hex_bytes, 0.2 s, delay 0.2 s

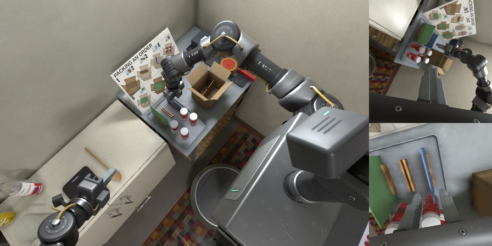R -73 904 490, 0 100 -1, 66 1 75, 31. L -254 619 66, 23 64 73, 19 -77 61, 0. Base. Camera 1036, -2 93 36, 100 2 0

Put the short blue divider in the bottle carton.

7FE7FF8F5800800800B70800800800800800800FFF800800800
